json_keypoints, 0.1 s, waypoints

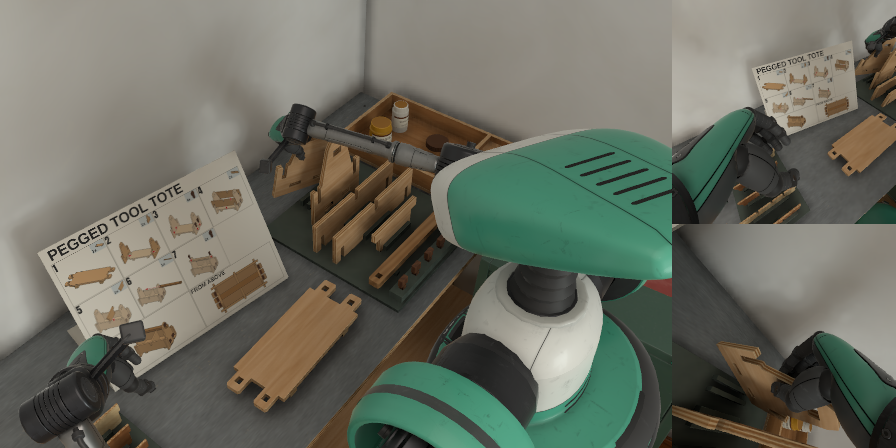R 683 -385 168, -8 -49 -87, 99 -17 1, 3, tips 17 37 124, 17 57 122, 2 53 123, -13 58 122, -28 68 109. L 438 269 317, -13 -48 -87, -97 26 1, 34, tips 15 -23 124, 21 -71 125, 4 -71 125, -12 -72 122, -27 -74 109. Base. Camera -97 543 1131, 42 -58 -70, -81 -59 0
{"right": {"points": [692.1, -326.4, 272.3, 671.2, -383.1, 168.0, 694.4, -387.0, 168.1], "thumb": [17.2, 36.7, 123.8], "index": [17.2, 57.0, 122.3], "middle": [2.4, 53.3, 123.0], "ring": [-12.5, 57.5, 121.9], "little": [-27.7, 68.2, 109.2]}, "left": {"points": [453.9, 326.6, 421.0, 411.8, 276.3, 317.0, 463.6, 262.5, 316.5], "thumb": [14.7, -22.5, 124.4], "index": [21.0, -70.9, 125.0], "middle": [4.1, -71.3, 125.3], "ring": [-12.4, -72.2, 121.6], "little": [-27.4, -74.0, 109.1]}, "base": [0.0, 0.0, 0.000]}

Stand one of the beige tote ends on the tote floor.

{"right": {"points": [707.2, -326.3, 281.6, 678.3, -383.7, 179.7, 697.9, -387.0, 178.0], "thumb": [19.2, 70.5, 105.9], "index": [19.7, 39.6, 114.4], "middle": [4.8, 41.3, 116.3], "ring": [-12.5, 57.6, 122.0], "little": [-27.6, 68.3, 109.1]}, "left": {"points": [454.3, 327.6, 420.4, 411.9, 276.5, 316.9, 463.5, 262.8, 316.3], "thumb": [15.4, -22.0, 123.7], "index": [21.0, -71.1, 125.0], "middle": [4.1, -71.1, 124.9], "ring": [-12.5, -72.1, 121.7], "little": [-27.3, -73.4, 109.0]}, "base": [0.5, -0.1, 0.000]}
